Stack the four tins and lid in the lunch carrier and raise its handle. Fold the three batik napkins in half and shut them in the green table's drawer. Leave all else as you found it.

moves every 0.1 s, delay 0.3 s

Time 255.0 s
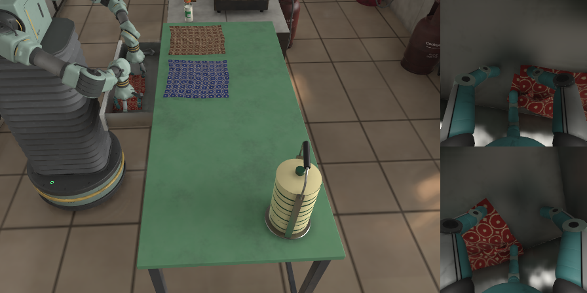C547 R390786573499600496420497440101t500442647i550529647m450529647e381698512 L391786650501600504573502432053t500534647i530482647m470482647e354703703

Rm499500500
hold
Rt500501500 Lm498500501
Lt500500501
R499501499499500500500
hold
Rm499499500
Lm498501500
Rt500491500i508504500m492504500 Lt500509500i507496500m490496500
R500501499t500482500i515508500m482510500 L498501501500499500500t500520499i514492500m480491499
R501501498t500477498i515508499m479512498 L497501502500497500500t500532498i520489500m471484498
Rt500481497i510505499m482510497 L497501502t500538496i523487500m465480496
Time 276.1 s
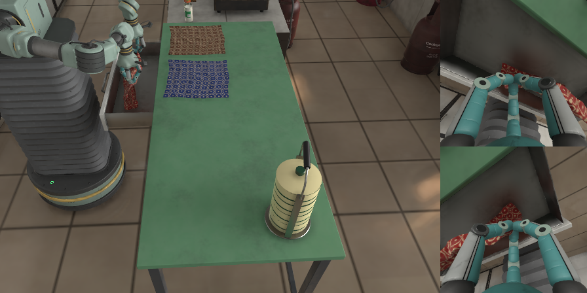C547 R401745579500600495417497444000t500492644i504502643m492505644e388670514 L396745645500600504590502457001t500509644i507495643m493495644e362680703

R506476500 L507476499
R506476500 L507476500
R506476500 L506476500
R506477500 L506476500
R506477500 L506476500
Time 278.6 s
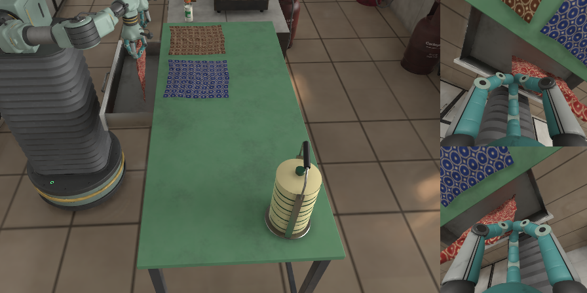C547 R411713580500600495417497444000t500492644i504502643m492505644e387649517 L407713646500600504590502456001t500509644i507495643m493495644e366659700

hold
hold
R500501500 L500500499
R501503500 L503501499
R502507500 L506503500
R504510500 L509505500
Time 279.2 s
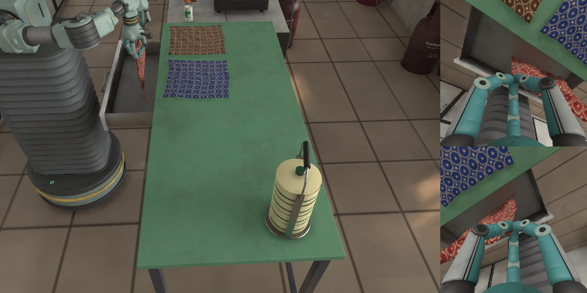C547 R411713580500600495417497444000t500492644i504502643m492505644e387649517 L407713646500600504590502456001t500509644i507495643m493495644e366659700

R505513500 L510507501
R506515500 L510509500
R505516500 L508511500
R504516500 L503512499
R501516500501500499500 L497512499
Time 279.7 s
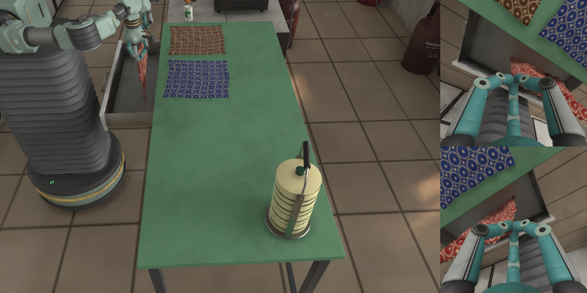C547 R413717580500600495417497444000t500492644i504502643m492505644e387652518 L411715646499600504590502457001t500509644i507495643m493495644e367660698

R498516500 L491511499
R493515499 L487510499
R490513499 L486510499
R488512499 L486510499e498513504
R487512499 L486510499
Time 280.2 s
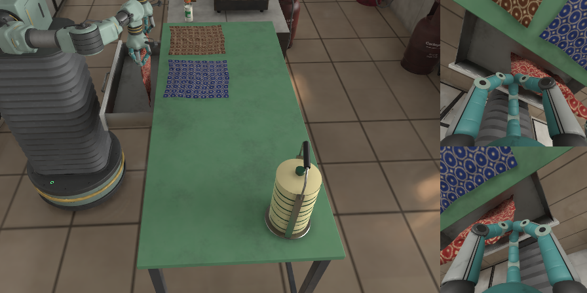C547 R414724580500600496417498444000t500492644i504502643m492505644e388657518 L410721646500600504590502456001t500509644i507495643m493495644e367664699

R486512499 L486510499
R486512498 L486510499
R486512498 L486509499
R486511499 L486509499
R486511499 L486510498
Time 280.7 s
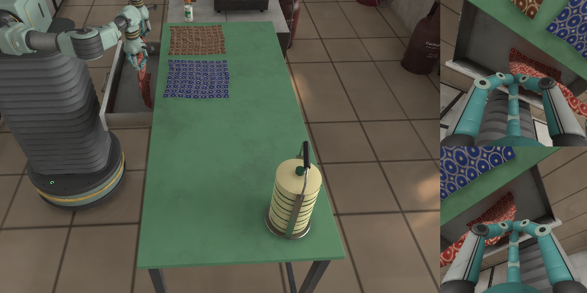C547 R410730580501600496417498444000t500492644i504502643m492505644e388661516 L405725646500600504590502456001t500509644i507495643m493495644e365668701

R486511499 L486510498
R487512498 L487509498
R487511499 L487508499
R490509499 L489507499
R492506499 L492505499
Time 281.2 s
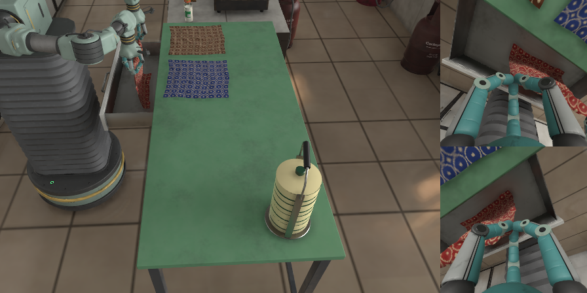C547 R404735580500600496417498444000t500492644i504502643m492505644e388664514 L399730645500600504590502456001t500509644i507495643m493495644e364671703

R495503499 L495503499
hold
L498499500
hold
hold
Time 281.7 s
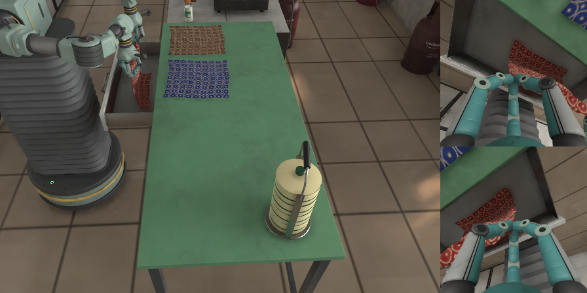C547 R402738579500600496417498444000t500492644i504502643m492505644e388666514 L397732645500600504590502456001t500509644i507495643m493495644e363673704

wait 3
R497500500 L497500499
R495502499 L495502499
R492505499 L492505499
R489507499 L489508499
R487508499 L487510499
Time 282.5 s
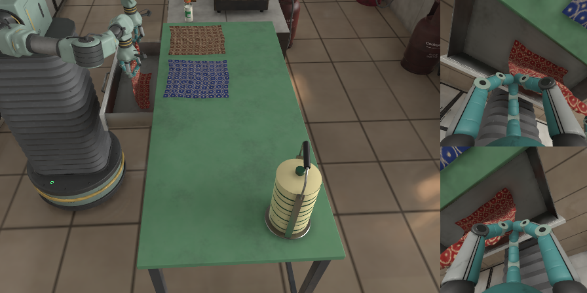C547 R401738579500600496417498444000t500492644i504502643m492505644e388666514 L397732645500600504590502456001t500509644i507495643m493495644e363673704

R486509499 L486511499
R485510498 L486511499
R485511498 L486511499
R485510498 L485511499
R486510498 L485510499
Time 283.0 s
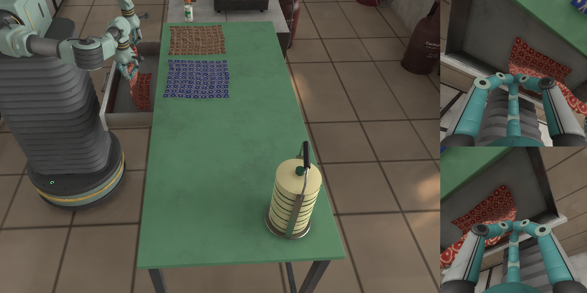C547 R397742579500600496417498444000t500492644i504502643m492505644e387669513 L392737645500600504590502457001t500509644i507495643m493495644e361676705

R485510499 L485511499
R485511499 L486511499
R485510499 L486511498
R486510499 L485511498
R486510498 L485511498
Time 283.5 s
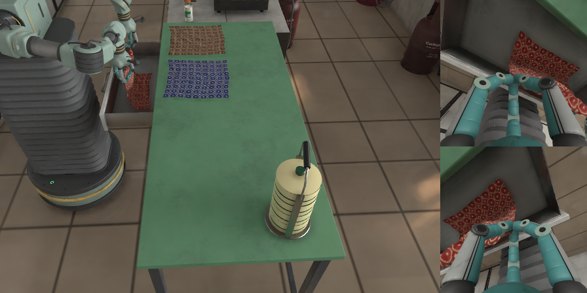C547 R392746579500600496417498444000t500492644i504502643m492505644e387673512 L387741644500600504590502457001t500509644i507495643m493495644e360680707

R486510498 L485511499
R485510498 L486511499
R485510499 L486511499
R485510499 L486510499
R485510499 L485511499
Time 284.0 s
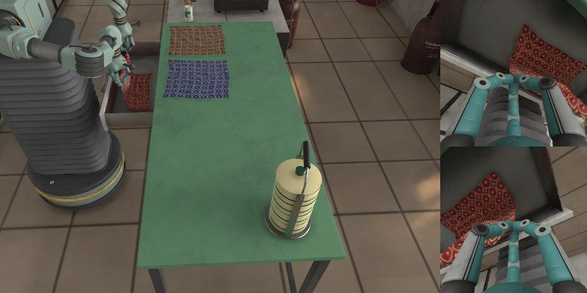C547 R386751578500600496417498444000t500492644i504502643m492505644e387676512 L381746644500600504590502456001t500509644i507495643m493495644e358684707

R486510499 L485511499
R486510498 L486511499
R486511498 L486511498
R485510498 L486511498
R486510498 L486510498
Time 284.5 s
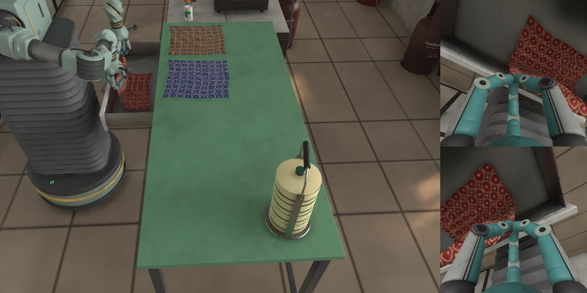C547 R380755578500600496417498444000t500492644i504502643m492505644e386680512 L376751644500600504590502456001t500509644i507495643m493495644e356687708

R486509499 L486510499
R488507499 L488508500
R491505499 L491506500
hold
R497501499 L497501499
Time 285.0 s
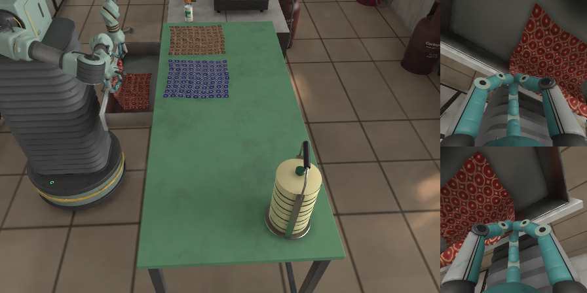C547 R375759577500600496417498444000t500492644i504502643m492505644e386684512 L371756643500600504590502457001t500509644i507495643m493495644e355691709

hold
hold
R499499500
hold
hold
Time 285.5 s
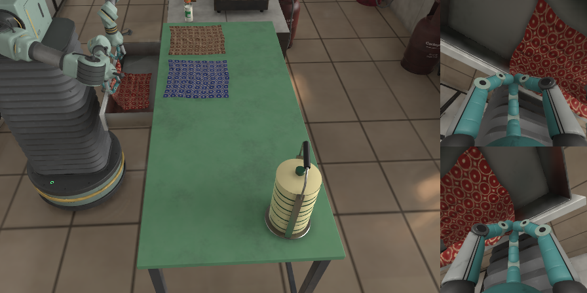C547 R374761577500600496417498444000t500492644i504502643m492505644e385685512 L369757643500600504590502456001t500509644i507495643m493495644e354691709

R501500500 L501499500
R503500500 L503500500
R505502500 L506502500
R507502500 L508503500
R510504501 L510504500
R512504501 L513505501
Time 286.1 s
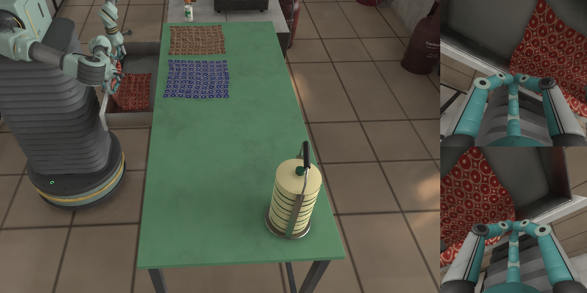C547 R375761577500600496417498444000t500492644i504502643m492505644e385685513 L370757643500600505590502457001t500509644i507495643m493495644e355692709

R514505502 L514506502
R514505502 L515506502
R515505502 L515506502
R514505501 L515506501
R515505501 L515507501
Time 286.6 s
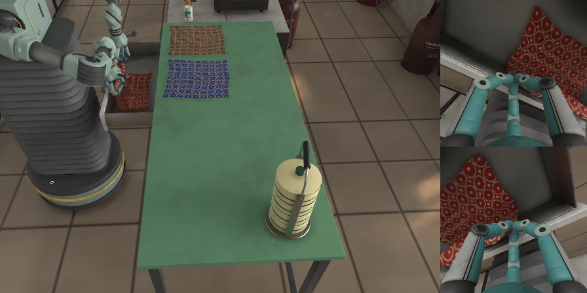C547 R380763578500600496417498444000t500492644i504502643m492505644e385686513 L375760644499600505590502456001t500509644i507495643m493495644e355692708

R514506501 L515507501
R514506501 L515507501
R514506501 L515508501
R514507501 L514508501
R514507501 L513509501
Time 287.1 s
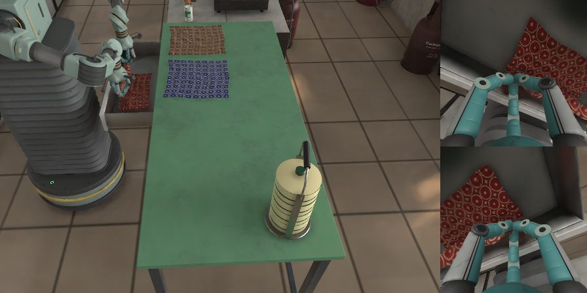C547 R386766579500600496417498444000t500492644i504502643m492505644e386686514 L382763645499600504590502456001t500509644i507495643m493495644e356693706

R514508501 L513510501
R513508501 L512510501
R512509501 L512511500
R512509501 L512511500
R512510500 L511512500
